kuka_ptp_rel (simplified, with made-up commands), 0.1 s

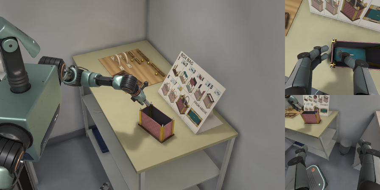R joints -21 46 136 70 -48 60, 411 -152 216, 50 71 -50, 82 -58 0, 126, tips 0 -75 146, 12 74 147, -12 74 147. L joints -6 49 118 20 -91 154, 455 487 139, 33 41 -85, 74 -67 -4, 20, tips 0 19 145, 12 -18 147, -12 -18 146. Torso joints 804. Base. Camera 542 -838 1251, -6 78 -62, 100 9 1

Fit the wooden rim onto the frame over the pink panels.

L: PTP_REL {A1 -0.01, A2 0.05, A3 0.02, A4 0.05, A5 -0.01, A6 0.03}
L: GRIP(20.2)
